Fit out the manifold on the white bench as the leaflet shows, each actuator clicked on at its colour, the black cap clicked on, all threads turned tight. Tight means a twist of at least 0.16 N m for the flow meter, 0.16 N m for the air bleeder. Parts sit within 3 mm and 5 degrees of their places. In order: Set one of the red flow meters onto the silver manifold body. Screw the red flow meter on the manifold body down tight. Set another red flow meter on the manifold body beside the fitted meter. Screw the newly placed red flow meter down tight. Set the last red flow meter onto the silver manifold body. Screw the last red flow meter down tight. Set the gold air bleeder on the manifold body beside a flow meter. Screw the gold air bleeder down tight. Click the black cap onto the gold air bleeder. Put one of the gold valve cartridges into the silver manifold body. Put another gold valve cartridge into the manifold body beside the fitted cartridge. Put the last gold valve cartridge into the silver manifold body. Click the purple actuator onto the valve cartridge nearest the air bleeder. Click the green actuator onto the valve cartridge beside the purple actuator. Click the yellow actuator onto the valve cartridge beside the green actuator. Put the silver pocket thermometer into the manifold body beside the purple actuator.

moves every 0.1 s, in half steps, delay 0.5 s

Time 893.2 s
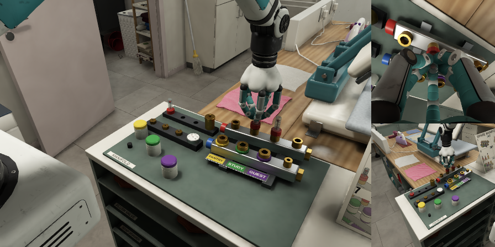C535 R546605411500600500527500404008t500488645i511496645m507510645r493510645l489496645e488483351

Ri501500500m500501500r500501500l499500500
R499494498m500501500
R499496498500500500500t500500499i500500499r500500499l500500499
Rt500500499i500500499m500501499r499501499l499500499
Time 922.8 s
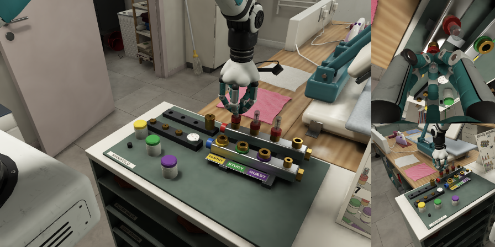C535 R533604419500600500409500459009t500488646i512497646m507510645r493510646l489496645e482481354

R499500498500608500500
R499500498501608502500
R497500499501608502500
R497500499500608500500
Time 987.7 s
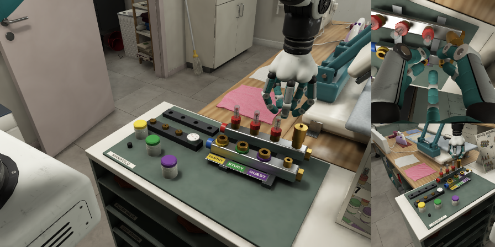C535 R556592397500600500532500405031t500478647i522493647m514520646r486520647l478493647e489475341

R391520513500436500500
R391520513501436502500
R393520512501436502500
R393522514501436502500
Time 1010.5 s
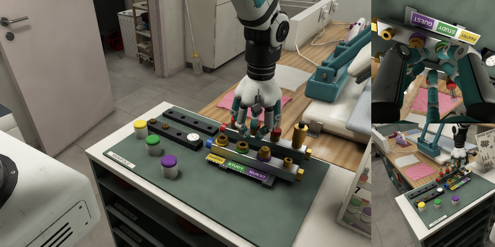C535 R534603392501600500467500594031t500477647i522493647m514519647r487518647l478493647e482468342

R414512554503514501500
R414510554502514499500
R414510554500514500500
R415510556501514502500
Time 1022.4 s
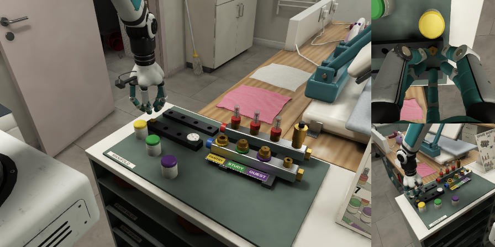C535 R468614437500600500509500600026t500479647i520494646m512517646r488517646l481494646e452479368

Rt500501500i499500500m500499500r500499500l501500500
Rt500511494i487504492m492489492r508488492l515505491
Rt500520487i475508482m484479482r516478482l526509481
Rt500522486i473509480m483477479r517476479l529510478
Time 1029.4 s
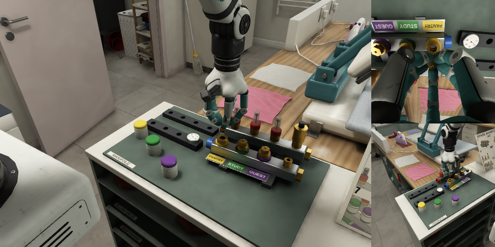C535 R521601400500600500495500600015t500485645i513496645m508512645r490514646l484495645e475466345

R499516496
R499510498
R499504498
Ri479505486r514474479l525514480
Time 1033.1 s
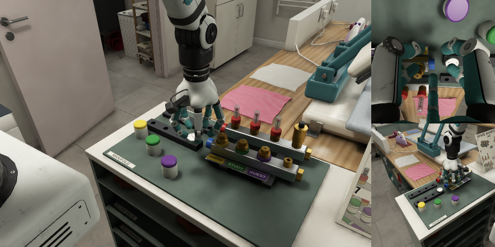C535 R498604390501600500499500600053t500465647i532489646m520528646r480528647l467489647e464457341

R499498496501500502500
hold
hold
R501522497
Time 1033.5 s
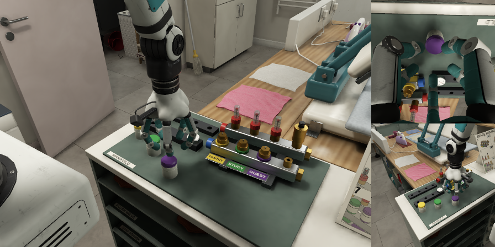C535 R485607384501600500502500600054t500465647i533489646m520528647r480528647l467489647e460455340

R501544496
R501556496
R499554498t500502500i499500500m499499500r501498500l502500500
R499544496t500506500i496502500m497496500r503495500l505502500
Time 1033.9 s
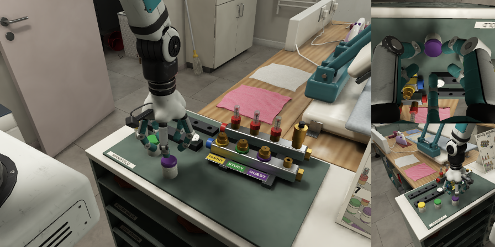C535 R484607383500600500502500600054t500465647i533489646m520528647r480528647l467489647e460455340

R499528496t500509500i492503500m495493500l508503500
R501512497t500505500i496501500m497496500r504495500l505502500
Rt500505500i495501500m497496500r504495500l505502500
Rt500501500i499500500m500499500r501499500l501500500
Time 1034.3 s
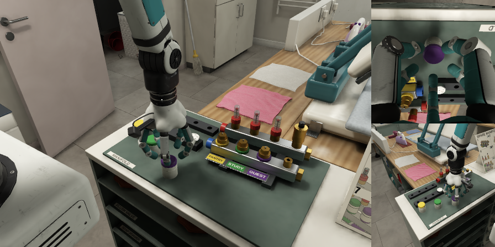C535 R484616383500600500502500600054t500465647i533489646m520528647r480528647l467489647e464462347

Rt500511495i486505494m491488493r508489493l514504493
Rt500519490i475508486m484478485r515479485l525508485
Rt500521488i473509483m483476483r517476482l528509483
Ri475508485m484478485r516478485l526508485
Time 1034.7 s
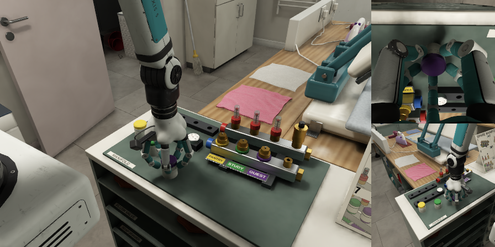C535 R484621383500600500502500600041t500472647i527491646m517523647r483523647l473491647e465464350

Rt500517492i479507488m486481488r514481488l522507488
R501494496t500514493i482506491m488484490r511484490l519506490
R503474497
R512452498l519505490
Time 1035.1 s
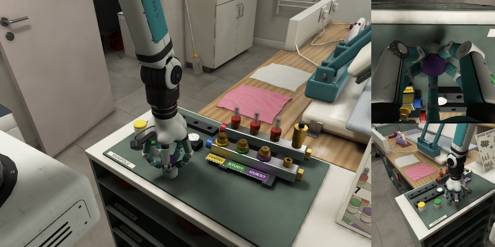C535 R484621383500600500502500600036t500475646i525492645m515521645r485521646l476492645e465464350

R535440499
R560440498t500515492i480506489m487483489r512482489l521506489
R585450499t500518491i478507487m485481487r514480487l523507487
R598462499t500520490i475508485m484478485r516478485l526508485
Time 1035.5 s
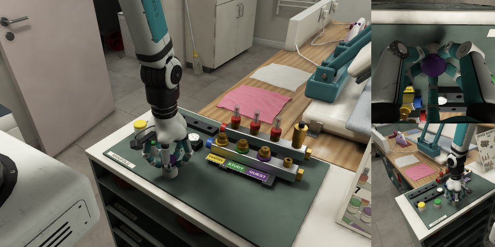C535 R485620383500600500502500600036t500474646i525492646m515521646r485521646l475493646e465463348

R602468500t500521488i474509483m483477483r516477483l527508483
R602468500i474508484
R602468498t500520489m483478484l527507484
R602470498
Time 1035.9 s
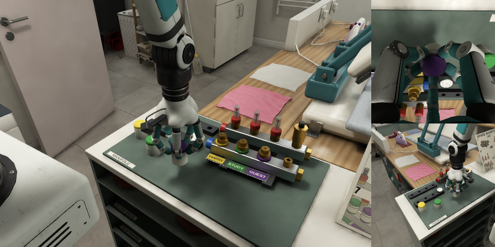C535 R496608383500600500502500600036t500475646i525492645m515521645r485521646l476492646e466458340

R602470500t500521489i473508484m483477483r517476483l528508483
R599468501
R588472500
R573476498
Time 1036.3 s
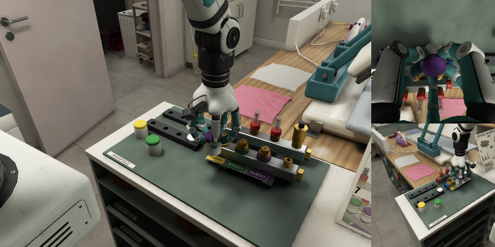C535 R516602384499600500502500600035t500475646i524492645m515521645r485521646l476493645e472459338

R547484498
R525490499
hold
Ri474508484m483478484r516476483l528507483
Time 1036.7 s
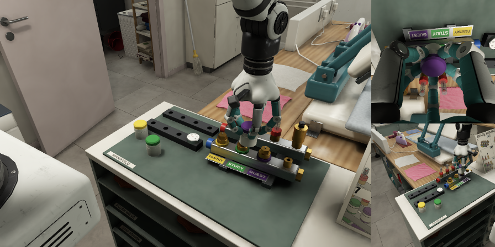C535 R539595384499600500502500600035t500475646i524492645m515521645r485521646l476493645e482464335

hold
hold
R499498498
hold
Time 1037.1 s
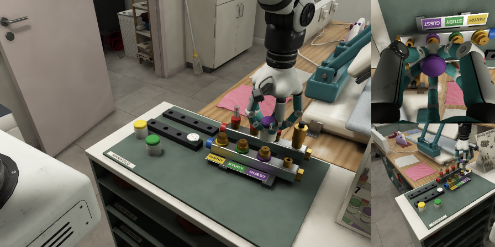C535 R546593384500600500502500600035t500475646i524492645m515521645r485521646l476493645e485466335

hold
R497498499
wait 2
R499498498
hold
R499508498
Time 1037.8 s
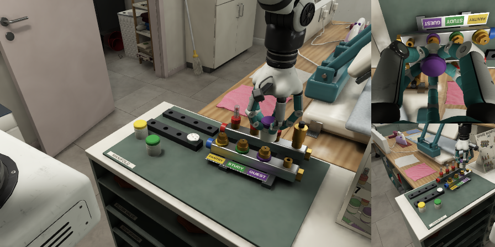C535 R546593384500600500502500600035t500475646i524492645m515521645r485521646l476492645e484466335

R499524498
R499536498
R499542498
R499536498
R499526498
R499514498500520500500
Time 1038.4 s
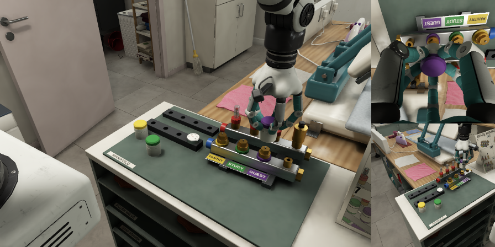C535 R546595384500600500502500600035t500475646i524492645m515521645r485521646l476492645e485467336

R499506496500552500500
R499502498500576500500
R497502499500584500500
R497502499500584500500
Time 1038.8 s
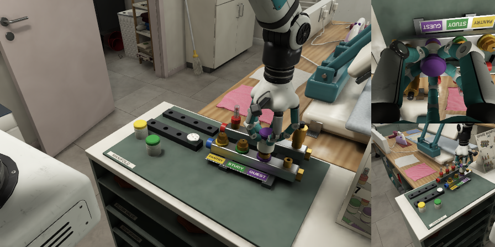C535 R546603384500600500502500600035t500475646i524492645m515521645r485521646l476492645e488471338

R497504497500584500500
R497504497502586499500
R499504498502586499500
R499500498500566500500
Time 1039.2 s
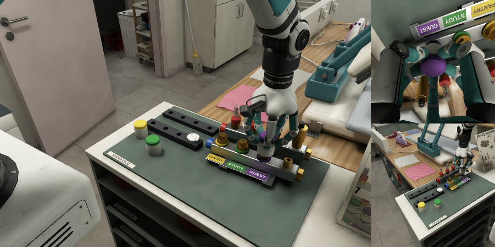C535 R546605384500600500542500591035t500475646i524492645m515521645r485521646l475492645e489472338

R499502498500532500500
hold
hold
hold
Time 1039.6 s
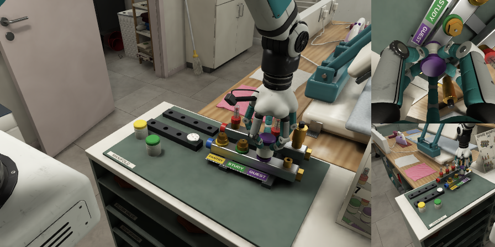C535 R546606384500600500587500549035t500475646i524492645m515521645r485521646l475492645e489472338

R499508498
R499518498
R499520498
R499524498
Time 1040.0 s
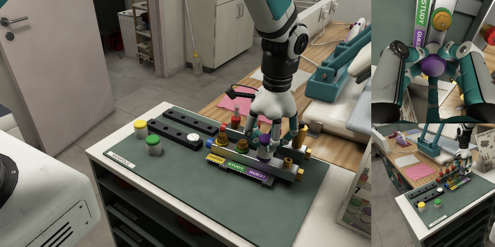C535 R546607384500600500596500528035t500475646i524492645m515521645r485521646l476492645e489472338

R499526498i473509484m483477484r518477483l528509483
R499522496t500521488i473509483m483476483r518476482l529509482
R499514496t500522488
R499504496i472509483
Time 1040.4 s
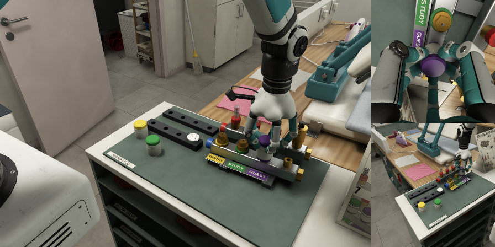C535 R546608384500600500596500529035t500475646i524492645m515521645r485521645l475492645e490473339

R499498498t500522487i471509482m482475481r518475481l530509481
R499492498
R499490496
R499488496
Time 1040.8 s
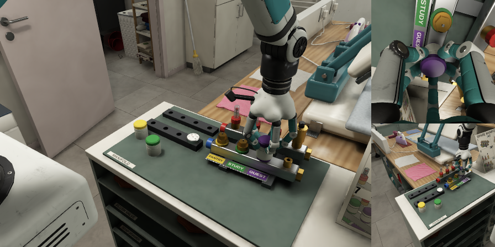C535 R546608384500600500596500529035t500475646i524492645m515521645r485521645l476493645e490474339

hold
hold
R499490498t500512495i484505492m490486492r510486492l516505492
R499492498t500499500i499500500m500499500r500499500l501500500
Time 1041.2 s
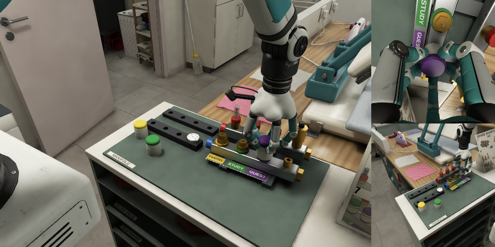C535 R546608384499600500596501528035t500475646i524492645m515521645r485521645l476493645e489473339

Ri501500500m500501500r500501500l499500500
R499496498
Rt500500499i500500499m500500499r500500499l500500499
R499496498t500500499i500500499m500500499r500500499l500500499
R499476498t500497499i502499499m502502499r498502499l497499499
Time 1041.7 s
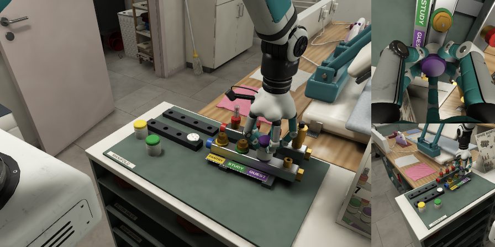C535 R546608384500600500596500528036t500474646i525492645m515521646r485521646l475493646e489473339

R494456500500498500500t500499500i501500500m501501500r499501500l499500500
R470448505500488500500t500495500i504499500m503504500r497504500l496498500
R440456515500472500500t500496501i504499501m502503501r497504501l496498501
R415478522500456500500t500496501i504499501m502503501l496498501
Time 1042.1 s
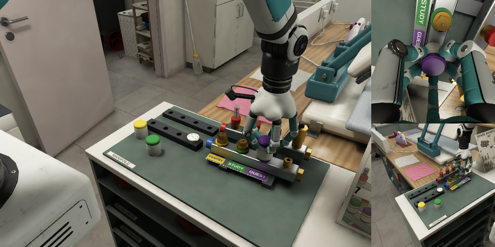C535 R546607384500600500596500529040t500472646i527491646m516523646r484523646l473492646e489473339

R398502530498442501500i503499501m502502501l497499501
R392514531498436501500
R392514529500436500500t500499500r499501500
R393516527501436502500
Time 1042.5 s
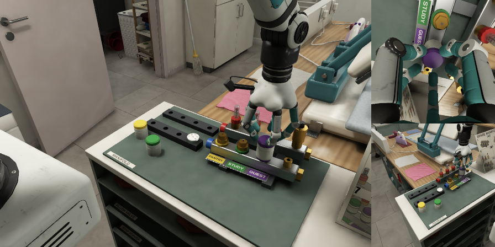C535 R542599385500600500594500535046t500469646i529491645m518525645r482525646l471491645e483466337

R394514529501436502500m500501500
R394514531501436502500
R394514529500436500500
R394516529500436500500
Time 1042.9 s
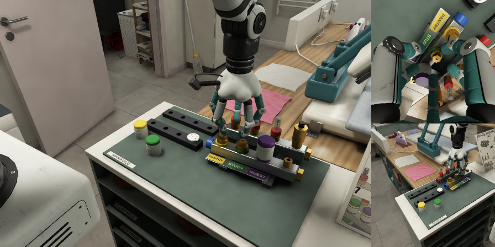C535 R521599391500600500571500570052t500466647i532490646m520527646r480527646l467490646e473461340

R396514528501436502500
R405512525501436502500
R419510521501438502500
R445508513501450502500
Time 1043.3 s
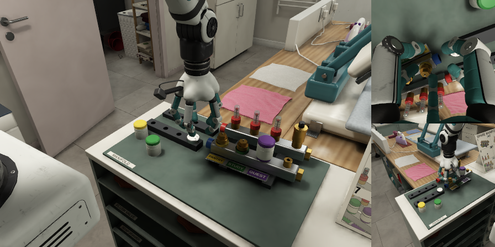C535 R498603398500600500531500595054t500465646i533490646m520528646r479528646l467490646e463460345

R473504506501464502500
R492500500501482502500
hold
hold
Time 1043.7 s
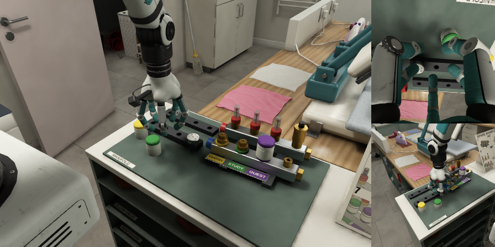C535 R477606405501600499483501599054t500465646i533490646m520528646r479528646l467490646e454460350

R501520497502500499500
R503542497
R503554497
R501552497t500501500i499500500m499499500r501499500l501500500
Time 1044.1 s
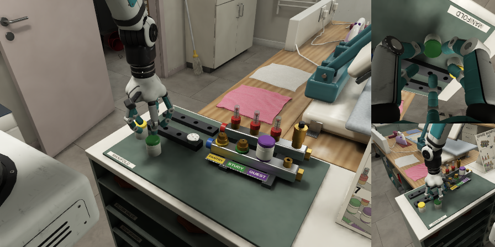C535 R471607406500600499462500592054t500465646i533490646m520528646r479528646l467490646e453461351

R501542497t500505500i495501500m497496500r503497500l505501500
R501526496t500508500i492503500m495493500r505494500l508502500
R501510496t500505500i495502500m497496500r506492500l505501500
R501502496t500505500i495502500m497496500r502496500l505502500
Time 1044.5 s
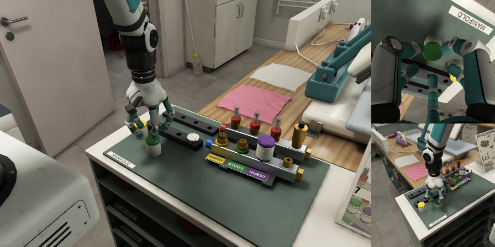C535 R471613406500600500462500592054t500465646i533490646m520528646r479528646l467490646e454465355

Rt500504500i496501500m498496500r502496500l504502500
Rt500510496i486504494m492488494r508489494l514505494
Rt500517491i476508486m485480486r515480486l524508486
Rt500514492i479507488m487482488r513482488l521507488
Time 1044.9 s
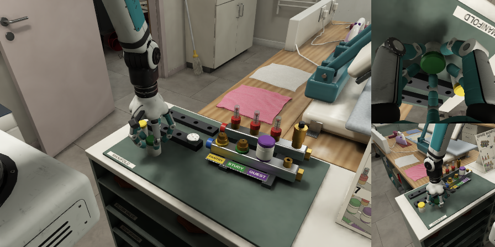C535 R471621406500600500462500592043t500471647i528491647m517524647r482525646l472491647e456469359

Rt500512494i483506491m489486491r510485491l517505491
Rt500511494
Rt500512494
Rr511486491l518506490
Rt500513494i482506490m489485491r511485491l519506490
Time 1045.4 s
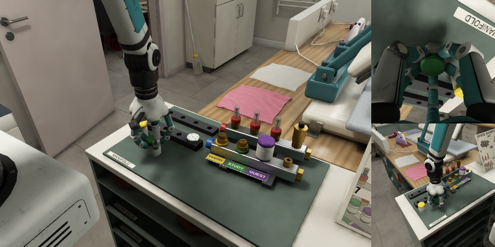C535 R471621406500600500462500592036t500474646i524492646m515521646r485521646l475492646e456469359

R501496497
hold
hold
hold
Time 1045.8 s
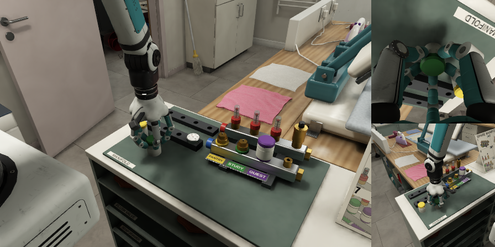C535 R471621406500600500462500592036t500474646i525492646m515521646r485521646l475492646e456469359

R503474497
R511450495
R536438489
R564440482t500514493i480506489m488483490r513484490l520507489
R588450479t500516491i477507486m486481487r514481487l523508486
R598462478t500518490i474508484m485479485r516479485l526509484
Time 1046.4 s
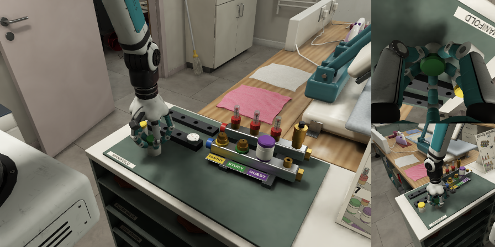C535 R472621406500600500462500592036t500474646i525492646m515521646r485521646l475492646e455468358

R602468477t500519490i473508483m483478484r516478484l527509483
R601468475t500520489i472508482m483477482r517477482l528509482
R603468474i472509482m482476482r517476482l529508482
R602470472
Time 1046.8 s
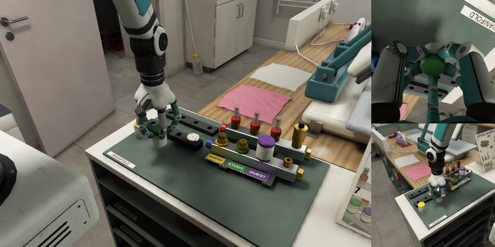C535 R481608404500600501462500592036t500474646i524492646m515521646r485521646l475492646e459461350

R602470472i471509481l529509481
R599470475
R590472478
R576476481
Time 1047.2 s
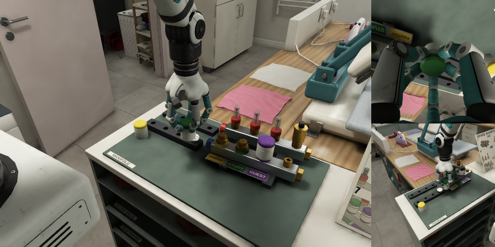C535 R503602399500600501462499592035t500475645i524492646m515521645r485521645l476492646e468461344

R550482486
R525490492
R507494496
hold
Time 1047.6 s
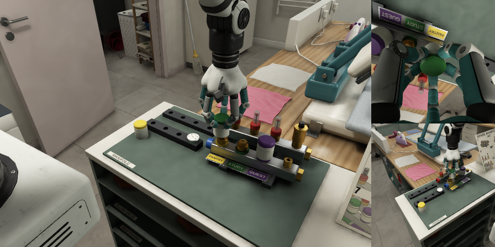C535 R522597395500600501462499592035t500475645i524492646m515521645r485521645l476492646e474462340

R499498498
hold
hold
hold
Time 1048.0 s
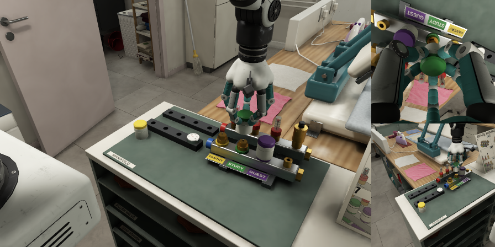C535 R534593392500600500462500592035t500475645i524492646m515521645r485521645l476492646e478463338

hold
R497498499
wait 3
R499516496
R499534496
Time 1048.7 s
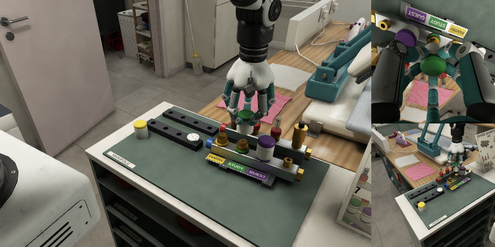C535 R534593392500600500462500592035t500475645i524492646m515521645r485521645l476492646e478463338

R499544496
R499542498
R499532498
R499520498500506500500t500521488r518476482l530508480
R499510498500534500500
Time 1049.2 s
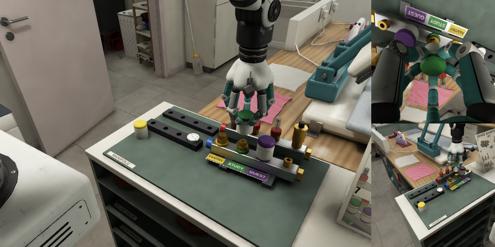C535 R533596392500600500462500592035t500475645i524492646m515521645r485521645l476492646e480465339

R499504496500566500500
R499500498500582500500
R501500497500584500500
R499500498500584500500
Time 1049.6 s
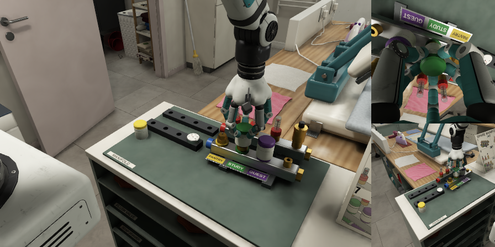C535 R533604392500600500462500593035t500475645i524492646m515521645r485521645l476492646e482469342

R499500496502584499500
R499500496502584499500
R499502498500580500500
R499502498500550500500
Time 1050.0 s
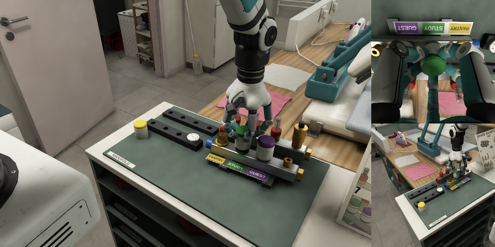C535 R533605392500600500509500600035t500475645i524492646m515521645r485521645l476492646e483469342

R499502498500518500500m482476481
hold
hold
hold
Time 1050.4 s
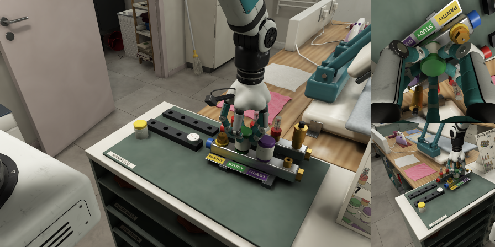C535 R533606392500600500565500576035t500475645i524492646m515521645r485521645l476492646e483470342

R499508498
R499518498
R499522498
R499526496t500522488i469509480m481475481l531509480
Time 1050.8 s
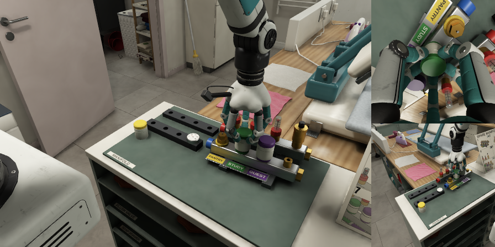C535 R533607392500600500576500565035t500475645i524492646m515521645r485521645l476492646e483470343

R499526496t500523487i468510479m481473479r519474479l531511479
Rt500524486i467510477m480473478r520473478l532511478
R499514496m480472478l533511478
R499506496r520472478
R499498496i466511476m480472477r520472477l533511477
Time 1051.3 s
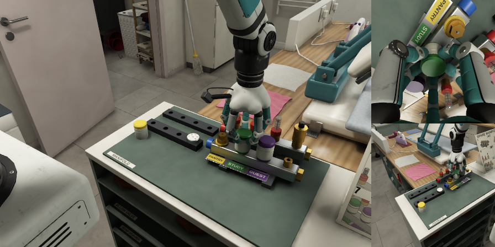C535 R533608392500600500576499565035t500475645i524492645m515521645r485521645l476492645e484471343

R499494496t500525485
R499492496
R499490496
hold
